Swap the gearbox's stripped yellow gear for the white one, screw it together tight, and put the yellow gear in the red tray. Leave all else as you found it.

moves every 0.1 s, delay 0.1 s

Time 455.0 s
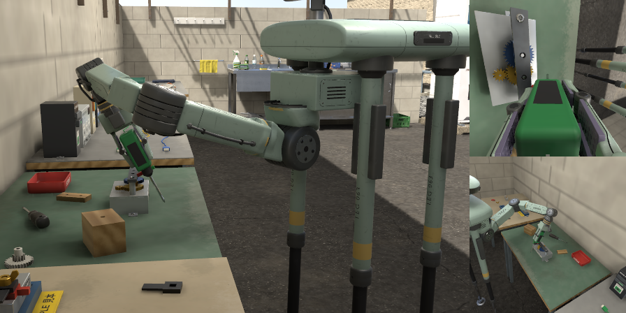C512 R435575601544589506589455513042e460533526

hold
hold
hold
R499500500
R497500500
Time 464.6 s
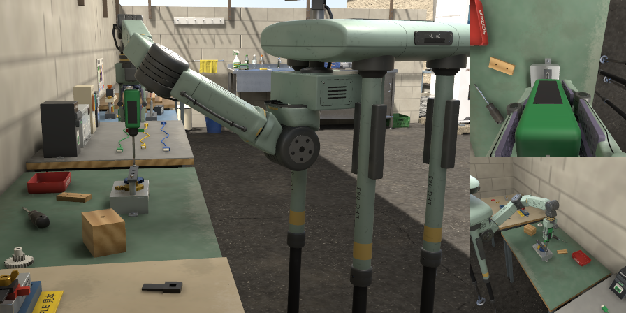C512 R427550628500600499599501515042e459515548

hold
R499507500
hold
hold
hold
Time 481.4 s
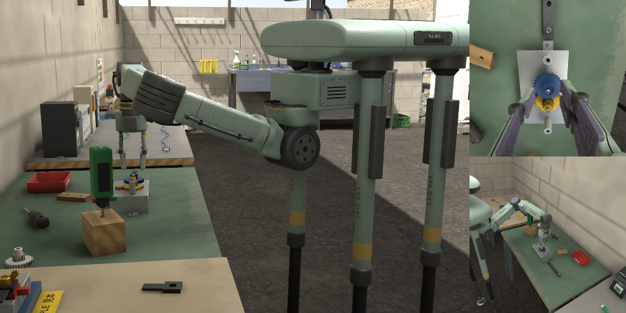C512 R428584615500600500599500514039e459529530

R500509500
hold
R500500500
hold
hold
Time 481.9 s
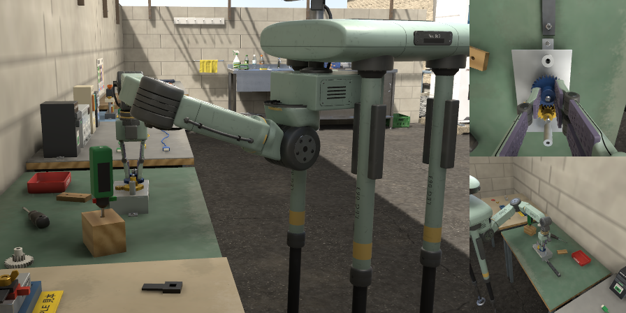C512 R428588615500600500599500514020e459530530

hold
hold
R500486500
R501472500
R507466501
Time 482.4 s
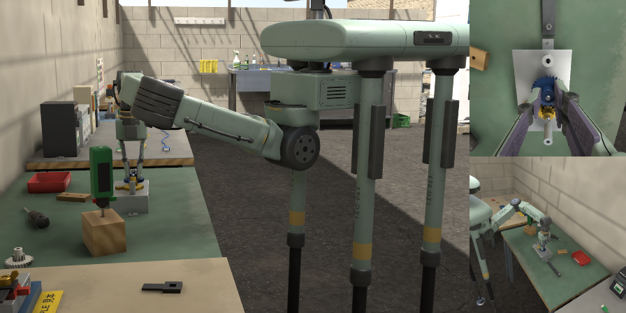C512 R428586615500600500599500514020e459529530

R514470502
R526491503e504495498
R535516505e500508494
R538529505e493523494
R534531504e491525496
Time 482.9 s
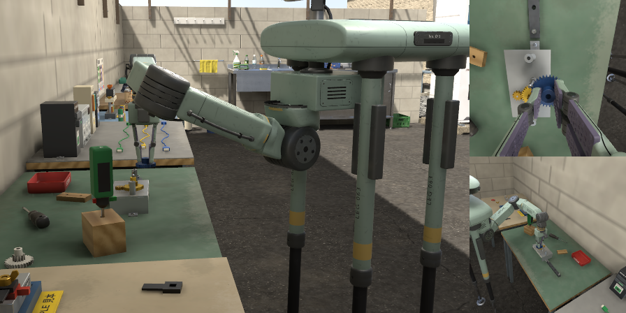C512 R439578616499600500599501514020e462526529

R527532504
R519531503
R511530501
R505527500
R503524500
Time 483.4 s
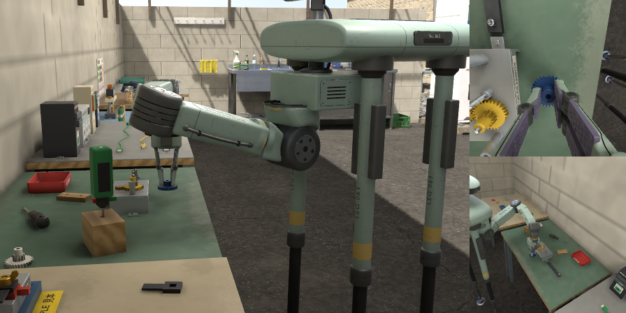C512 R452595618500600500599500514020e458535528

R501520501
R500511500
hold
hold
hold
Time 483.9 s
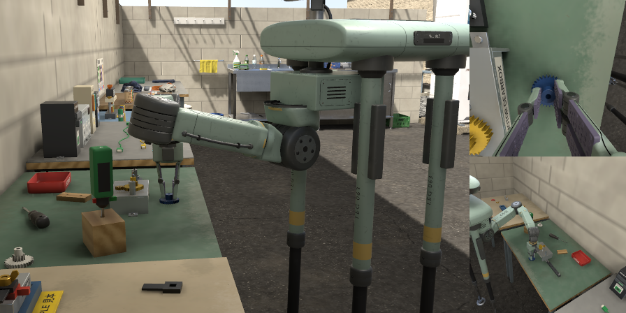C512 R452603618500600500599500514020e457538528

R500500500500500500513
hold
hold
hold
R500497500
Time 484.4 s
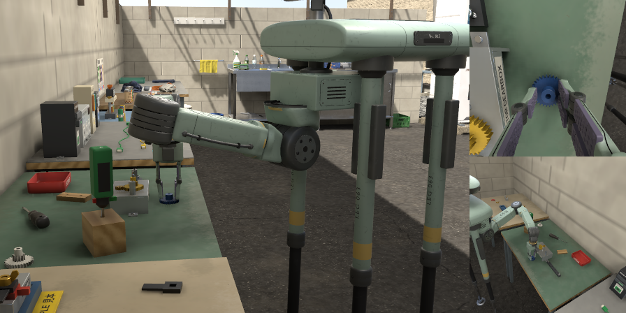C512 R452603618500600500599500514033e457538528

R499485500
R498471499
R492463496
R483460491
R473464486
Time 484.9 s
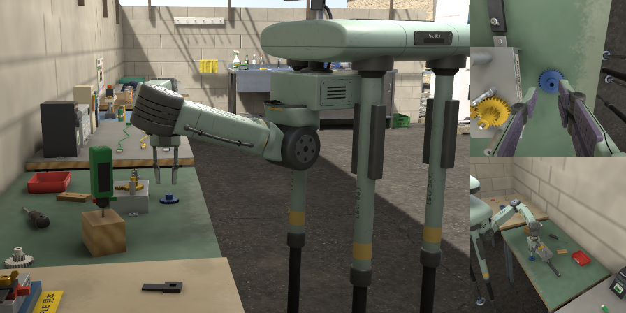C512 R450590617500600500599500514033e459534527

R465470481
R462477479
R463484480
R473502486
R487521493
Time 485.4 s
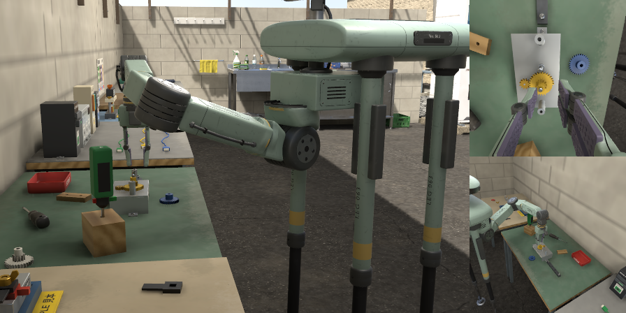C512 R431577607500600500599500514033e463531524

R496527498
R499523499500500500467
R500514500
hold
R500501500
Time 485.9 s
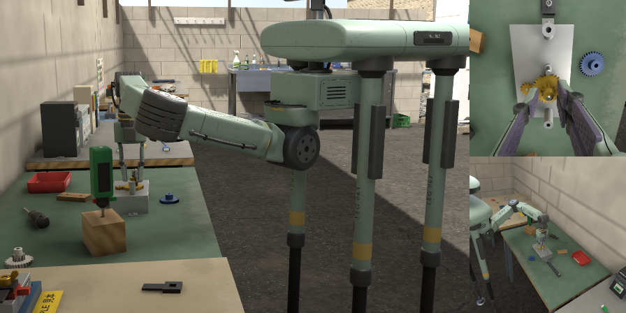C512 R429588606501600500599499514025e462536522

hold
hold
hold
hold
R500486500
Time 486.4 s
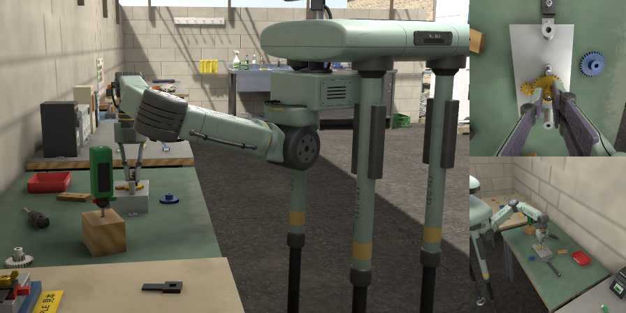C512 R429588606500600500599500514014e462536522

R500470500
R499460501500500501500e502484506
R494461504500500502500e501485508
R481471513502500506500
R468483523505500510500
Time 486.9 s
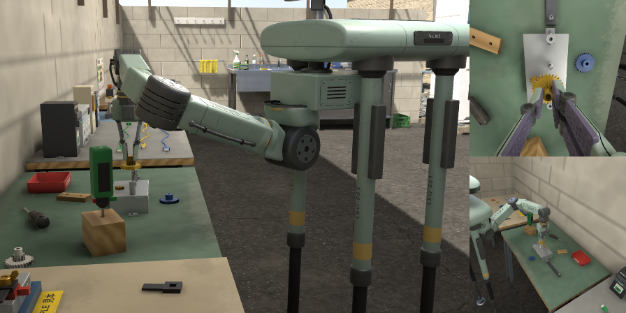C512 R426570608496600502599503514014e462529526

R460496528506500513500
R457505529506500515500
R456509530506500515500
R456510530506500513500
R456511530506500511500
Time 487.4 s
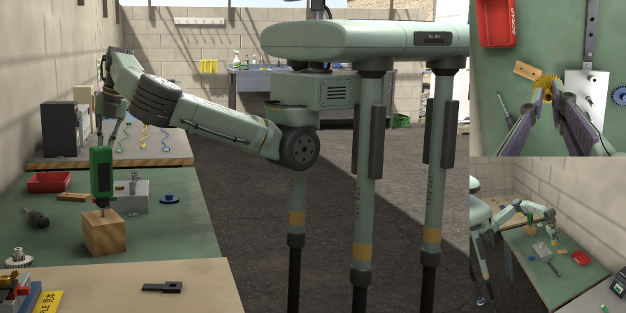C512 R405571622475596510596523515014e457529534

R456512529505500510500
R457513528504500508500
R457514529503500506500
R458515529502501505500
R458517529
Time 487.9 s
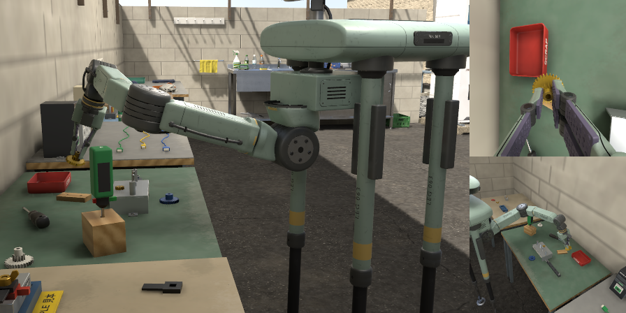C512 R382578638463591517592534517014e450535548

R459517528501500502500
R460517528
R466514523
R475511517501500502500
R487505509
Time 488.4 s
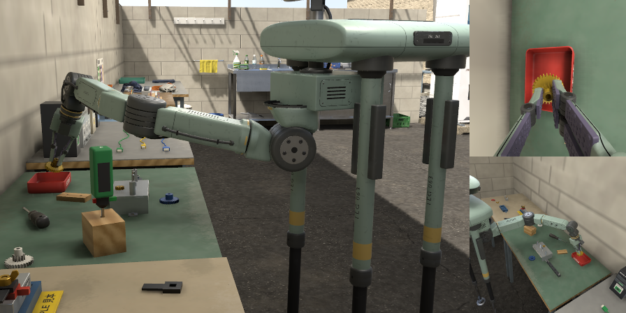C512 R361586652461590518592536517014e445543575

hold
R499501500
hold
R500503500
R498514500
